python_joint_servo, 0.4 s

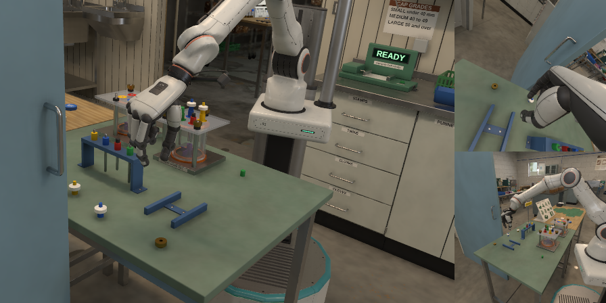R joints 19 36 83 -27 31 20, 767 -251 168, -1 -1 -100, 85 -53 -1, 21, tips 21 37 177, 22 96 178, 8 62 106, -14 57 94, -30 56 85. Torso joints 540. Base. Camera 1745 91 611, -92 -16 -37, -21 97 11
arm.servo_j([0.325, 0.623, 1.451, -0.468, 0.537, 0.342])
arm.gripper.move(0.021)
arm.move_thumb(0.021, 0.037, 0.177)
arm.move_index(0.022, 0.096, 0.178)
arm.move_middle(0.008, 0.062, 0.106)
arm.move_ring(-0.014, 0.057, 0.094)
arm.move_little(-0.030, 0.056, 0.085)
torso.move(0.540)
base.move(0.000, 0.000, 0.000)

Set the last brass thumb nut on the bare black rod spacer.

arm.servo_j([0.241, 0.840, 1.119, -0.443, 0.659, 0.248])
arm.move_middle(0.009, 0.062, 0.105)
arm.move_ring(-0.014, 0.057, 0.093)
